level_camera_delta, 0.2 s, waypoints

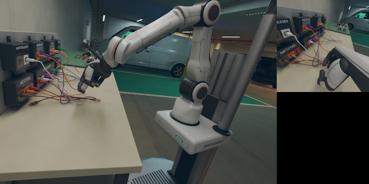R -235 259 653, -42 89 -15, -34 -1 94, 6, tips 24 47 154, 25 88 157, 9 62 105, -14 57 94, -30 56 85. Base. Camera 1210, 6 31 95, 98 -18 0

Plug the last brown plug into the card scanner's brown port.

R510520550501501499496t500501499i500497498m500500500r500500499l500500500 B500500500
